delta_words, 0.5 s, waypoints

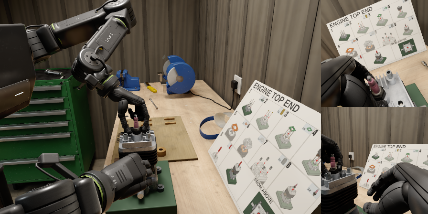R -74 287 400, -4 63 78, 87 -36 34, 11, tips 13 27 105, 18 51 105, 3 51 105, -10 52 102, -23 53 92. L -72 263 545, 11 94 -33, -97 3 -25, 16, tips 13 -20 104, 13 -59 105, 5 -37 63, -8 -34 55, -18 -33 50. Base. Camera 462, -1 35 94, 100 4 0

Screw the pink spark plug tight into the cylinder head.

R near 1i500501500m500500500r500500500l500500500 L right 1 down 1 cw 2 close 9t500494500i500506500m500500500r500500499l500500500 B500500500
